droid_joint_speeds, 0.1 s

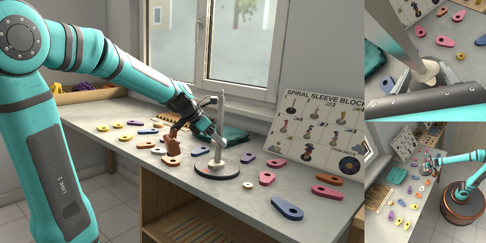R joints -13 -17 131 -46 41 -108, 572 11 119, 61 -34 -72, -49 -87 0, 70. Base. Camera -186 -596 467, 66 70 -28, 73 -68 3

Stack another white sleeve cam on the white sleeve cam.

[0.06, 0.13, 0.11, 0.08, -0.14, 0.00, 0.42, 0.000, 0.000, 0.00]
